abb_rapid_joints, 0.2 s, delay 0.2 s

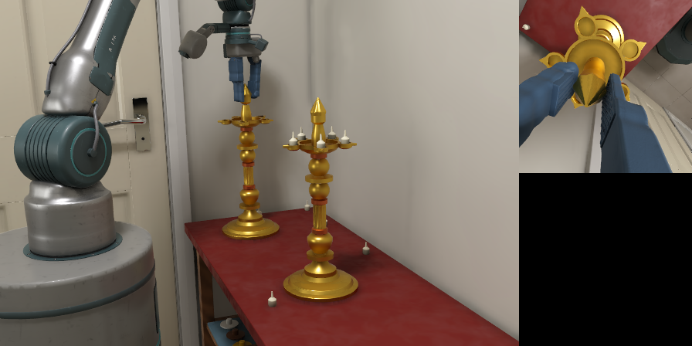R joints -38 27 78 0 75 -70, 504 366 364, 0 0 -100, -95 -31 0, 29. Torso joints 127. Base. Camera -44 -1101 520, 37 90 -22, 92 -38 -3
MoveAbsJ [-37.7,27.4,77.8,-0.2,74.6,-70.1], vmax, fine, tool0;
g_MoveTo 29.4;
Set_torso [127.2];
Set_base [0.0,0.0,0.0];

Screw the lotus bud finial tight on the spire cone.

MoveAbsJ [-38.5,28.9,75.3,0.0,75.6,-13.0], vmax, fine, tool0;
g_MoveTo 21.6;
Set_base [0.2,-0.1,0.0];
